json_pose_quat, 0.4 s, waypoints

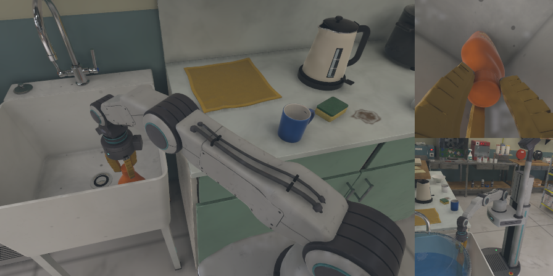R 521 362 790, 0 0 -100, 79 -61 0, 36. Camera -28 231 1452, 68 -16 -71, -22 -97 1
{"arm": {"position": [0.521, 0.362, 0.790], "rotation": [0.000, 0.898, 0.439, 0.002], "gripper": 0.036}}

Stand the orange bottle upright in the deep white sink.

{"arm": {"position": [0.519, 0.361, 0.783], "rotation": [0.001, 0.898, 0.439, 0.002], "gripper": 0.004}}
